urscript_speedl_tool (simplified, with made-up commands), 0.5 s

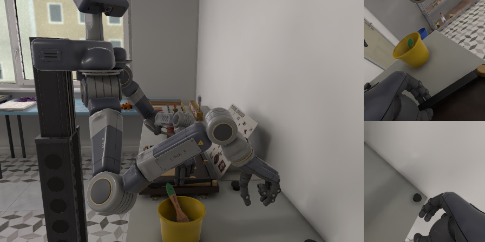R 198 373 622, 1 100 1, 98 -1 20, 30, tips 15 24 124, 24 69 125, 7 69 125, -10 40 66, -21 39 59. L -1 491 937, -3 100 -2, -8 2 100, 9, tips 15 -32 124, 23 -56 125, 6 -56 124, -10 -43 56, -22 -41 51. Base. Camera 555, 1 26 96, 100 -2 0

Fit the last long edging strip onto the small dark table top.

right: speedl(in_tool([0.000, 0.000, 0.000, 0.00, 0.00, 0.00]), a=5)
right: rq_move(175)
right: set_thumb([0.000, 0.000, 0.000])
right: set_index([0.000, 0.000, 0.000])
right: set_middle([0.000, 0.000, 0.000])
right: set_ring([0.000, 0.000, 0.000])
right: set_little([0.000, 0.000, 0.000])
left: speedl(in_tool([0.000, -0.003, -0.019, 0.00, 0.00, 0.00]), a=5)
left: rq_move(211)
left: set_thumb([-0.005, 0.058, 0.019])
left: set_index([0.003, -0.031, 0.010])
left: set_middle([0.000, -0.030, 0.012])
left: set_ring([0.000, 0.000, 0.000])
left: set_little([0.000, 0.000, 0.000])
set_base([0.000, 0.000, 0.000])
